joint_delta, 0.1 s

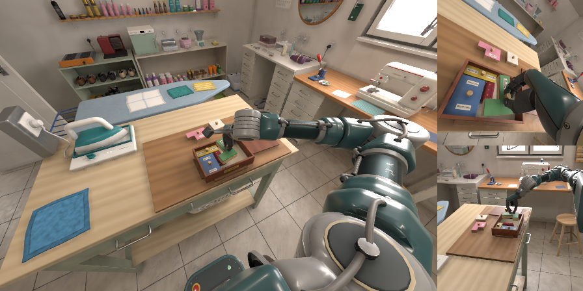R joints 72 75 -77 133 48 -81 77, 458 -244 125, 0 1 -100, 96 -28 0, 7, tips 15 35 124, 24 58 125, 6 56 125, -10 43 56, -22 42 51. Torso joints 730. Base. Head -26 48. Camera 123 -39 570, 60 -29 -75, -43 -90 0

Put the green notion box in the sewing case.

R487490495498481464555493t502510497i499493497m500497498r500500500l500500500
